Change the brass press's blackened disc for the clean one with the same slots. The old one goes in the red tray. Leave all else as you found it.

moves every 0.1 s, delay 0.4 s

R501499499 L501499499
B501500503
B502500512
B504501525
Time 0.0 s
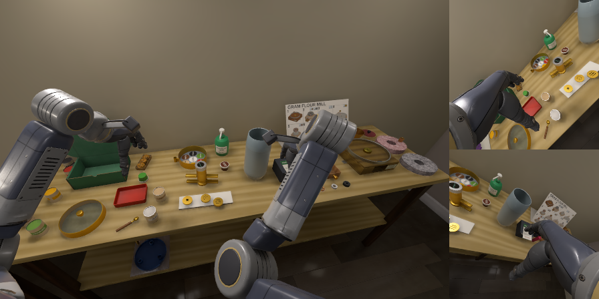C540 R547604352500600499510501600096t515488623i521606624m504606625r487607622l472604602e509603284 L434595356500600500491500400096t515512623i521394624m504394625r487393622l472396602e390592285

R500500499 B507501537
B509501548
B511502557
B512503564
B513503570
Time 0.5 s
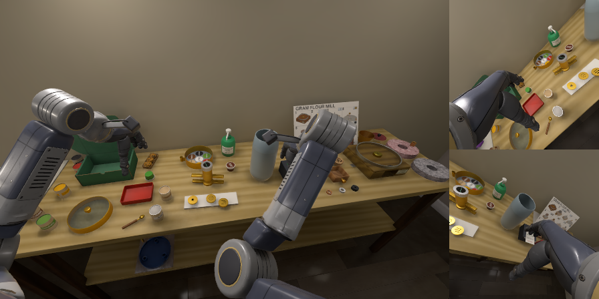C540 R547603352500600499510501600096t515488623i521606624m504606625r487607622l472604602e510602284 L434595356500600500491500400096t515512623i521394624m504394625r487393622l472396602e391592286

B513502574
B514502576
B514503575
B513503573
B512502568
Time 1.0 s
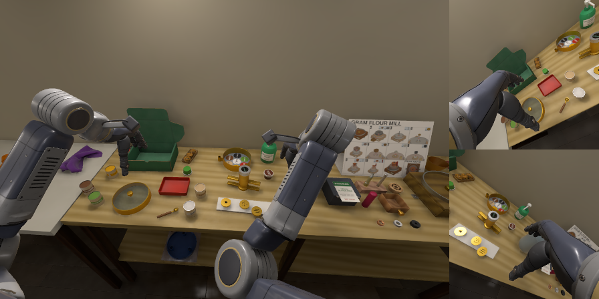C540 R547604352500600499510501600096t515488623i521606624m504606625r487607622l472604602e509603284 L434595356500600500491500400096t515512623i521394624m504394625r487393622l472396602e390592285

B511502562
B510502554
B508501544
B506501533
B504501521
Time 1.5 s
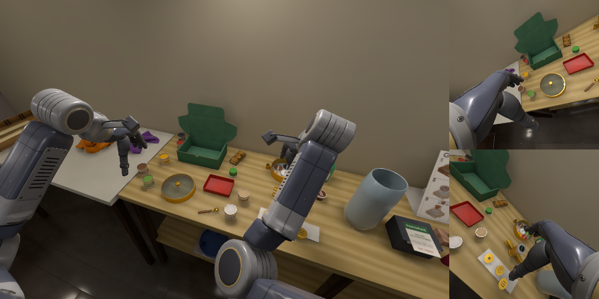C540 R547604352500600499510501600096t515488623i521606624m504606625r487607622l472604602e509603284 L434595356500600500491500400096t515512623i521394624m504394625r487393622l472396602e390592284

B502500509
hold
hold
hold
hold
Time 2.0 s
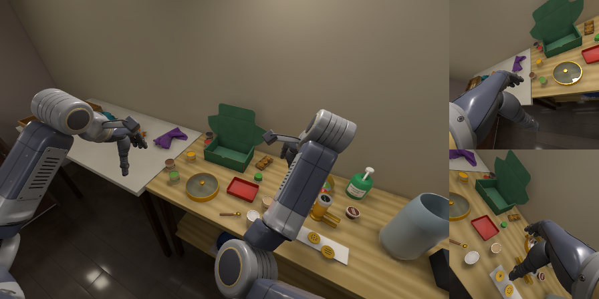C540 R547603352500600499510501600096t515488623i521606624m504606625r487607622l472604602e510603284 L434595356500600500491500400096t515512623i521394624m504394625r487393622l472396602e390592285

hold
hold
Ri501500500r500494501l500499500
Ri502500500m501500500r500467498l502482507
Rm502500500r502438474l505451500
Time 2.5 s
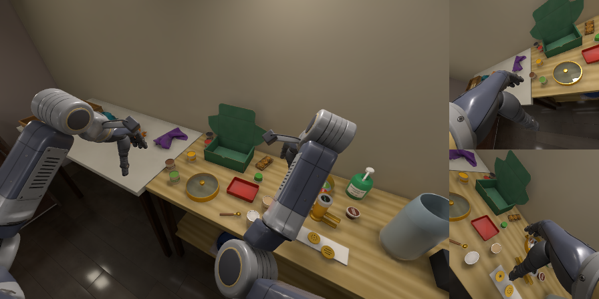C540 R547604352500600499510501600096t515488623i521606624m504606625r487607622l472604602e509603284 L434595356500600500491500400096t515512623i521394624m504394625r487393622l472396602e390592285

Ri502500500m502500500r502445453l507438474
Rr503470452l505457455
Rl503485459
Rl500499480
Rl501500494
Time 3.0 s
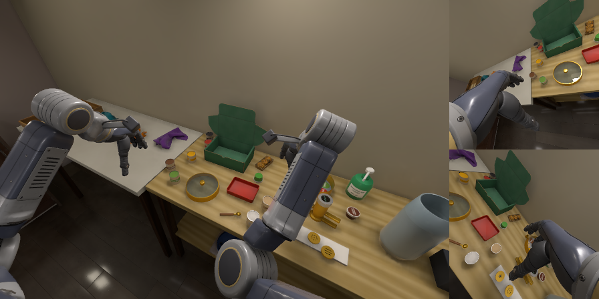C540 R547604352500600499510501600096t515488623i523605624m506606625r489546597l476554601e509603284 L434595356500600500491500400096t515512623i521394624m504394625r487393622l472396602e390592285

R504501499500505500500t500507501i500490501m500492500r500501496l500500498
R510503498500516500500t500512501i500485501m500488500
R516506498500527500500t500512501i500487500m500488500
R522508498500537500500t500513500i500490500m500488500
R525510498500542500500t500505500i500495500m500494500
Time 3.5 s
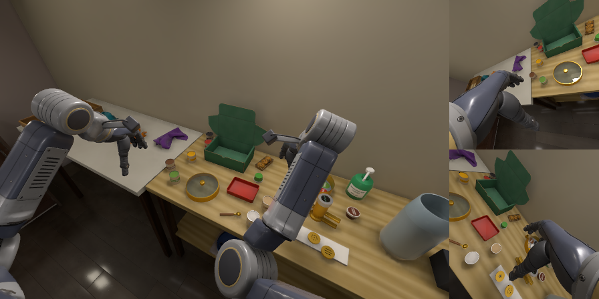C540 R547604352500600499511501599096t515488623i524605624m506606625r490539570l479538561e509603284 L434595356500600500491500400096t515512623i521394624m504394625r487393622l472396602e390592285

R526511498500544500500t500506500i500496500m500495500
R526511499501545499500t500504500e503497505
R526511499501545499500t501517499i499492500m500492499r500500498l501500498e505492511
R526510498500545500500t500504500i500498500m500498500r501500500l501500500
R526511498500546500500t500498500i500501500
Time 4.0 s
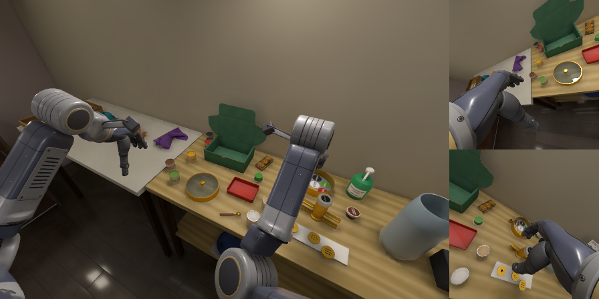C540 R559609352499600499573501569068t515505624i524586625m506589625r490540566l478539560e510606282 L434595356500600500491500400096t515512623i521394624m504394625r487393622l472396602e390592285

R526511498501546500500r500500501
R526511498501545500500e519477526
R526510498500544500500i500501500e519467528
R525510498500543500500e523462529
R522511498501540500500e527464526
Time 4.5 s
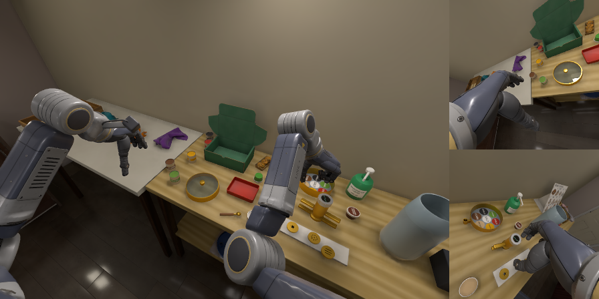C540 R572615351500600500599500489060t515510624i524584625m506585625r491540566l479539560e516600291 L434595356500600500491500400096t515512623i521394624m504394625r487393622l472396602e390592285

R518514499501533500500e530474520
R513517499501523500500
R507520498500511500500
R502518498
R500509499
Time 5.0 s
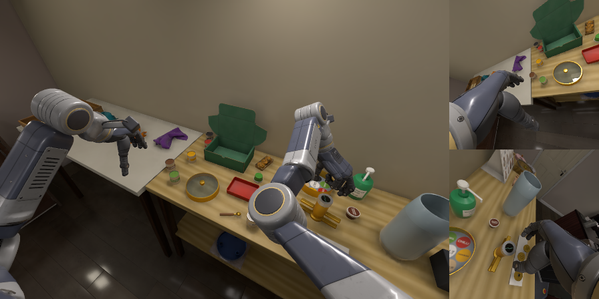C540 R585621351500600500564500423062t515509624i524585625m506586625r490540566l479539560e529583304 L434595356500600500491500400096t515512623i521394624m504394625r487393622l472396602e390592284

hold
hold
hold
hold
hold
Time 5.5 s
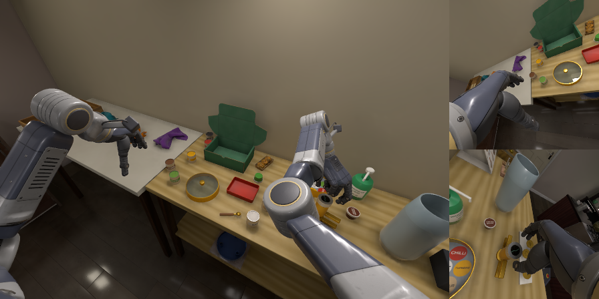C540 R586628350500600499557499418062t515509624i524585625m506586625r490540566l479539560e533584305 L434595356500600500491500400096t515512623i521394624m504394625r487393622l472396602e390592284

R501499498
R502499497
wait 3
R500508499t500501500i500499500m500499500
R500516499
R500520498
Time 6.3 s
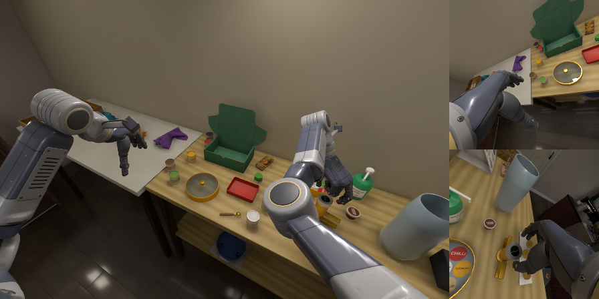C540 R587628350500600500557500418062t515509624i524585625m506586625r490540566l479539560e532584305 L434595356500600500491500400096t515512623i521394624m504394625r487393622l472396602e390592284

R501520498501500500500
R501516498
R500511498
R500506499
hold
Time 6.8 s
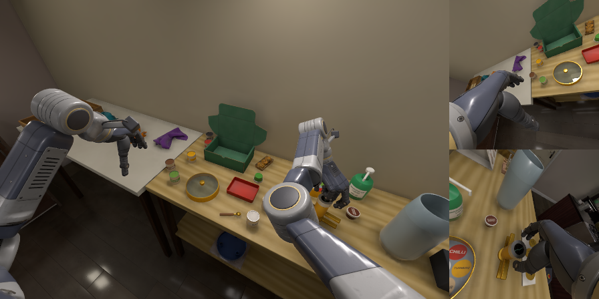C540 R586636350500600500557500418060t515509624i524584625m506585625r490540566l479539560e533588304 L434595356500600500491500400096t515512623i521394624m504394625r487393622l472396602e390592284

hold
hold
R501499498500500501500t500508500i500492500m500492500
Rt500512500i500488500m500488500
R501499499t500512500i500488500m500488500
R501499499t500509500i500495500m500495500
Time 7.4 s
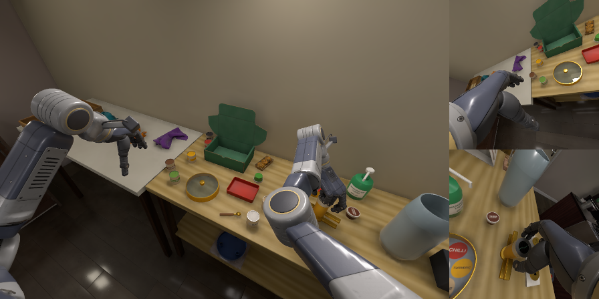C540 R586639350500600500557500418060t515509624i524584625m506585625r490540566l479539560e533590303 L434595356500600500491500400096t515512623i521394624m504394625r487393622l472396602e390592284

R501499499500499500500t500499500i500499500m500499500
Rt501516496i499491498m500492497r500500498l500500498
R501499499500499500500t503533490i498483496m500484494r500500497l500500497
R501500499t504544483i497477494m500479492l501500497
R501502498t504542483r500500497l501501497
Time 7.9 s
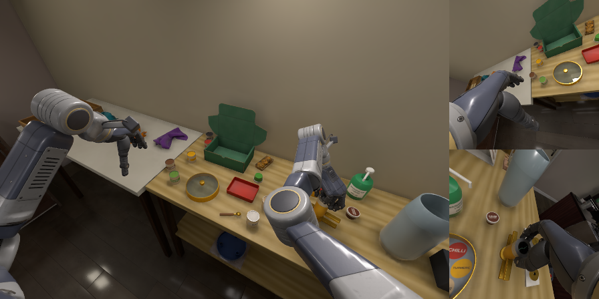C540 R586639350499600500557500418042t515518625i524575626m506575626r490540566l479539560e533589303 L434595356500600500491500400096t515512623i521394624m504394625r487393622l472396602e390592284

R501504498t505543483i497475493m499477492r500500497
R501506498500497500500l500500498
R501508498500493501500r500500497l500500498e494503497
R500509499500489501500t504542483i497477493m500479492l500500498
R500508499499485500500t503540485i498478494m500481493r500501497l500501498
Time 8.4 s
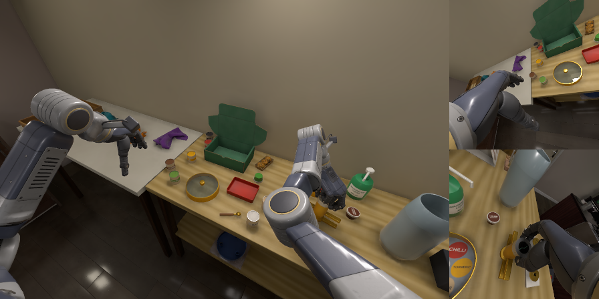C540 R587639350500600500558500418038t515520624i524574625m506573625r490540562l479539556e533590303 L434595356500600500491500400096t515512623i521394624m504394625r487393622l472396602e390592285

R500508499499482500500t502538486i498479494m501482493r500501497l500501498
R500508499500480501500t502537487m501482494
R500508499500478501500i498480495m500483494r500501498l500501499
R500507499499478500500
R500507499499486500500
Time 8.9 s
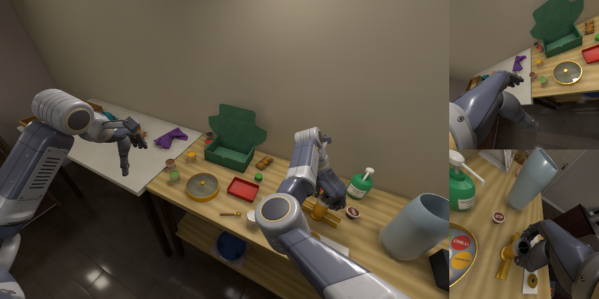C540 R587640350500600500572500431038t516520624i524573625m505572625r490541558l479540553e529592302 L434595356500600500491500400096t515512623i521394624m504394625r487393622l472396602e390592285

Rt502537487r499502499l500501499
hold
hold
R500506499499486501500t501519496i498490498m501491498r500499500e491506491
R500505499499471501500t501500500i500499500m500499500l500499501e483513482
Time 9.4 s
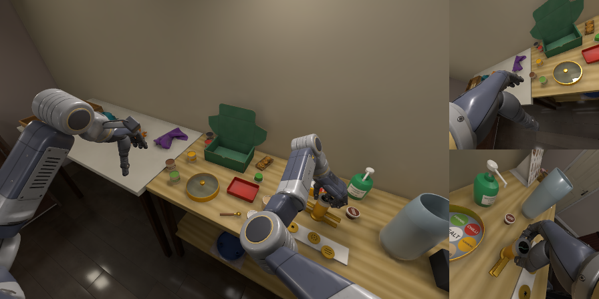C540 R587640350501600500590500456038t516519624i525573625m505572625r490542556l478541551e522599295 L434595356500600500491500400096t515512623i521394624m504394625r487393622l472396602e390592285

R500505498500459501500t500501500m500499500
R500504498500450501500t500501500i500499500
R501501498500448499500t499512499i499497500m501498500r500498510l501498508
R501499498500450499500t500525495i498490498m501492498r500499508l501498506
R501499498500451499500t502539488i497482496m500484495r500500503l501499503
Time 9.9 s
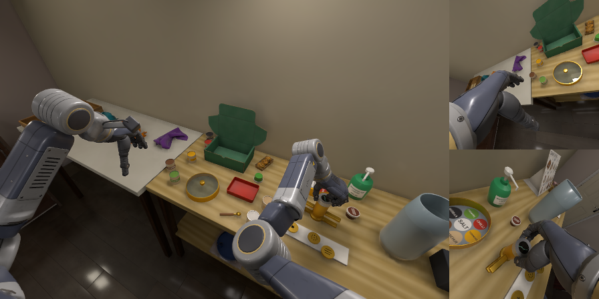C540 R587641350499600500600501492041t517517624i525574625m505573625r490542556l478541551e516603288 L434595356500600500491500400096t515512623i521394624m504394625r487393622l472396602e390592285

R502500499500451499500t503543484i497477494m500480492r500500497l501501498
R502500499500450500500t502537487i497480495m500482493r500500497e520508508
R501500499500447500500t501533489i498483496m500484494r500500497l501501498
R500500499500444500500t501528492i498485497m500487496r500501497l500501498
R500500499500443500500t500523494i498488497m501490497l500500498e543496525
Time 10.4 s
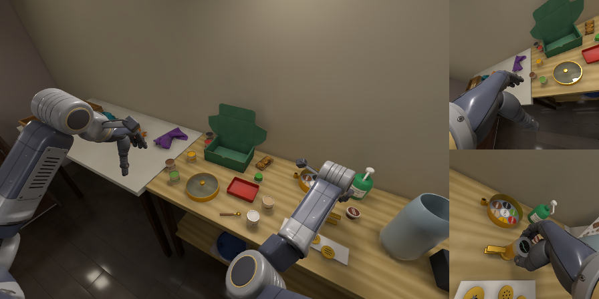C540 R586641350500600499564501577038t517520625i524574626m505573625r490541562l479540556e516613280 L434595356500600500491500400096t515512623i521394624m504394625r487393622l472396602e390592285

R501500499500443501500t500518496i498490498m501492498r500501497l500500498
R500500499500443501500t499514497i499492498m501494498l500501498
R500500499499443501500t499513497i499493499r500501498e548484520
R500500499499443500500t500516497i499491499m501492498r500501499
R502500498500448500500t501524494i498487497m500488496e534473519
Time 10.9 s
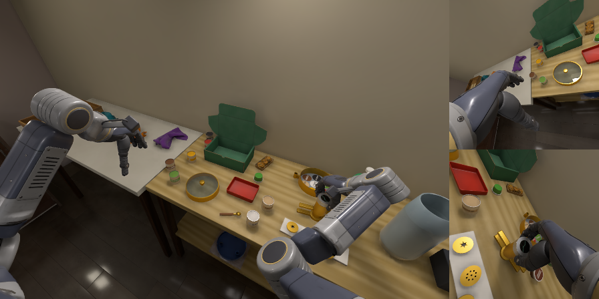C540 R586640350501600500467501594039t516520625i524575626m505573625r490541558l478541553e536613291 L434595356500600500491500400096t515512623i521394624m504394625r487393622l472396602e390592285

R502501497500461501500t502533490i498482496m500484495e514462523
R500500499500471501500i498483496e504459521
R498500499500474500500e505466515
R499500499500475499500t502532490m500486495e507473510
R500500499500484500500t502530492i497485497m500486496
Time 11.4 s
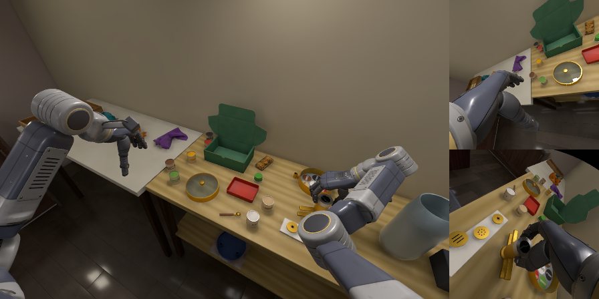C540 R587641350501600500405501532039t516520624i524574625m506573625r490543556l478542551e554605299 L434595356500600500491500400096t515512623i521394624m504394625r487393622l472396602e390592285

R501500499500494500500t502528492i497486497m500487496
Rt502526493i498487497m500488496
Rt502524494i498488497m500489497
Rt502523495i498488498
Rt502522495m500490497
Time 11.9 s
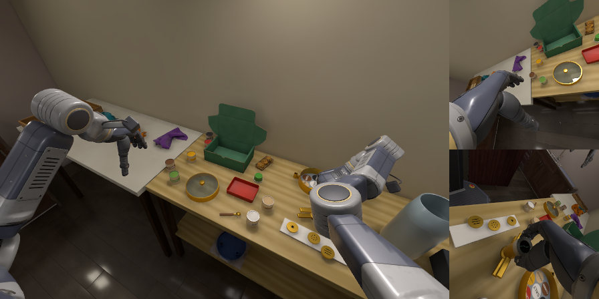C540 R586641350500600500400500492039t516520624i524574625m505573625r490543556l478542551e557589306 L434595356500600500491500400096t515512623i521394624m504394625r487393622l472396602e390592285

R500499499t501514498i499493499m500494499e500496501
R500497499t500502500i500499500m500499500e498492502
R500495499t500499500i500501500m500501500e499492503
R500494499500501500500t500498500i500502500m500502500e500494502
R501495499500510500500t500497500i500503500m500503500e496497501
R501497499500530500500t500494500i500506500m500506500r500499501l500499501e482500500
R500499498500547500500t500493500i500507500m501507500r500497503l500500503
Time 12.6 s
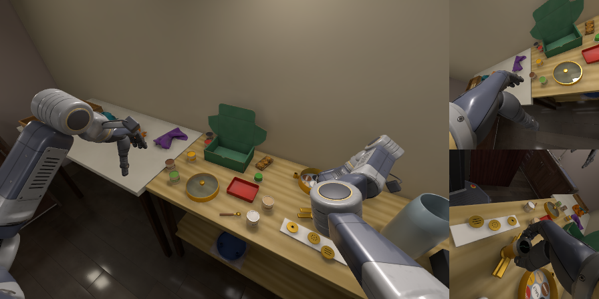C540 R586640350501600500400501493042t516518625i524575626m505574626r490543556l478542551e556587307 L434595356500600500491500400096t515512623i521394624m504394625r487393622l472396602e390592284

R500500498500554500500t499496500i499504500r500498506l501498505e461500497
R500500498501555500500l500499503
R500499498501555500500r500500503l501498504e455495492
R501499498500554500500r500500502
R501499498500554500500r500500502l501499503e451494484
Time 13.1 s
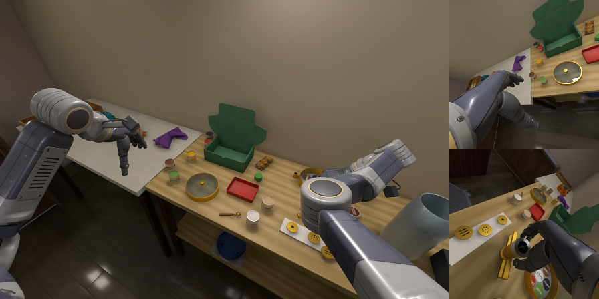C540 R586638350501600500410501543056t516511625i524582626m506581626r490540558l478541553e544586306 L434595356500600500491500400096t515512623i521394624m504394625r487393622l472396602e390592285

R501499499500555499500r500500502l500500502
R501499499500554499500r500500502e454491477
R501499499500550500500r500500502e462483480
R500499499500543500500e473480485
R500499500500537499500
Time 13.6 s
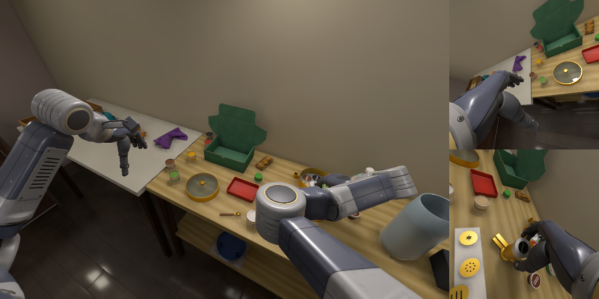C540 R586639350500600500481500598057t515511625i523583626m506582626r490540563l479539558e523584302 L434595356500600500491500400096t515512623i521394624m504394625r487393622l472396602e390592285

R501499501500534499500
R500499501500533500500
R500499501500534500500
R500500501500535500500
R501500500500538500500e508512504
